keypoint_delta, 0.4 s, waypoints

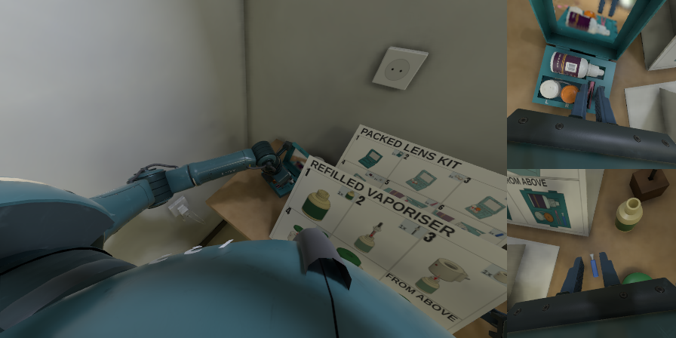R 548 534 20, 15 82 56, 96 1 -27, 28. L 113 528 405, 41 88 24, 52 -1 -85, 14. Base. Head 17 49. Camera 578, 0 75 66, 100 0 0

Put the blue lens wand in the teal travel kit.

R500521499499501501499501501 L481449534493499518507498494 B500500500 E500500
